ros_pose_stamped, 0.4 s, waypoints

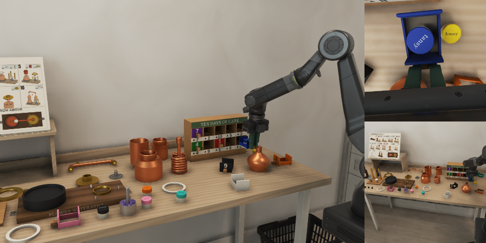R 521 185 71, 9 0 -100, 4 -100 0, 13. Base. Camera -600 1034 506, 89 -40 -23, -41 -91 0
pose: {position: {x: 0.5207, y: 0.1848, z: 0.0711}, orientation: {x: 0.999, y: 0.019, z: 0.047, w: 0.001}}
gripper: {position: 0.0127}
base: {forward: 0.0000, left: 0.0000, turn_left: 0.000}

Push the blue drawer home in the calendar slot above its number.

pose: {position: {x: 0.5273, y: 0.1842, z: 0.0671}, orientation: {x: 0.999, y: 0.000, z: 0.046, w: 0.001}}
gripper: {position: 0.0002}
base: {forward: 0.0001, left: -0.0001, turn_left: 0.000}
